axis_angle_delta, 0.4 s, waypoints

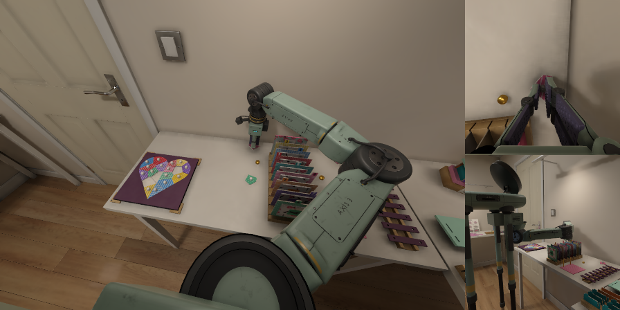R 767 7 40, 10 0 -99, 99 -5 10, 10. Base. Head 10 48. Camera 234 13 539, 66 12 -74, 17 -98 0

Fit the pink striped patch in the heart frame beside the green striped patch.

position: -5.4 8.8 3.8; rotation: -0.01 0.01 -1.00 18.1; gripper: 0.6
base: 0.0 0.1 0.0
